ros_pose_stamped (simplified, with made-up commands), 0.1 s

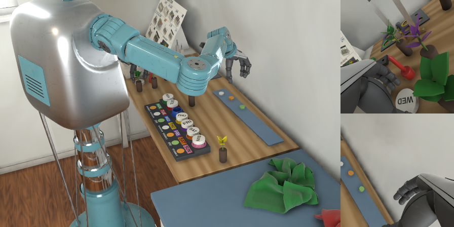R 468 -401 242, 0 0 -100, 100 -9 0, 54, tips 15 12 125, 21 81 125, 4 81 125. L 485 245 33, -1 0 -100, -100 4 1, 59, tips 15 -10 125, 21 -84 126, 4 -84 125. Base. Camera -688 -1311 983, 56 64 -52, 72 -69 -8
right_pose: {position: {x: 0.4681, y: -0.4014, z: 0.2424}, orientation: {x: 0.738, y: 0.675, z: 0.000, w: 0.000}}
right_gripper: {position: 0.0539}
right_thumb: {thumb_x: 0.0145, thumb_y: 0.0123, thumb_z: 0.1246}
right_index: {index_x: 0.0208, index_y: 0.0813, index_z: 0.1255}
right_middle: {middle_x: 0.0040, middle_y: 0.0811, middle_z: 0.1250}
left_pose: {position: {x: 0.4854, y: 0.2452, z: 0.0326}, orientation: {x: 0.693, y: -0.721, z: -0.001, w: 0.004}}
left_gripper: {position: 0.0591}
left_thumb: {thumb_x: 0.0150, thumb_y: -0.0101, thumb_z: 0.1248}
left_index: {index_x: 0.0211, index_y: -0.0843, index_z: 0.1258}
left_middle: {middle_x: 0.0039, middle_y: -0.0840, middle_z: 0.1255}
base: {forward: 0.0000, left: 0.0000, turn_left: 0.000}

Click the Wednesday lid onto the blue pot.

right_gripper: {position: 0.0538}
right_thumb: {thumb_x: 0.0146, thumb_y: 0.0124, thumb_z: 0.1246}
right_index: {index_x: 0.0209, index_y: 0.0817, index_z: 0.1253}
left_pose: {position: {x: 0.4855, y: 0.2452, z: 0.0195}, orientation: {x: 0.693, y: -0.721, z: -0.001, w: 0.003}}
left_gripper: {position: 0.0515}
left_thumb: {thumb_x: 0.0150, thumb_y: -0.0151, thumb_z: 0.1248}
left_index: {index_x: 0.0211, index_y: -0.0803, index_z: 0.1258}
left_middle: {middle_x: 0.0039, middle_y: -0.0790, middle_z: 0.1255}
base: {forward: -0.0001, left: -0.0002, turn_left: 0.000}
